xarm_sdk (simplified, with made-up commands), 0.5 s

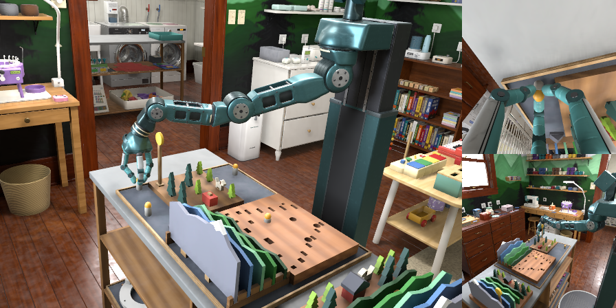R 685 -229 44, 5 20 -98, -71 69 10, 13, tips 0 -15 151, 12 7 152, -13 8 152. Base. Camera 1149 875 645, -56 -74 -39, -81 58 6
arm.set_servo_cartesian([685.3, -228.9, 44.4, 174.0, 10.3, -135.2])
arm.set_gripper_position(75)
arm.move_thumb(0.0, -14.9, 151.4)
arm.move_index(12.5, 7.2, 151.8)
arm.move_middle(-13.1, 7.5, 152.0)
base.move(0.0, 0.0, 0.0)

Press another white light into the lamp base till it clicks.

arm.set_servo_cartesian([687.4, -224.7, 58.3, 174.0, 10.3, -134.4])
arm.set_gripper_position(147)
arm.move_thumb(0.0, 13.0, 132.5)
arm.move_index(-22.6, -13.1, 120.8)
arm.move_middle(22.4, -13.1, 120.6)
base.move(0.1, 0.0, 0.0)
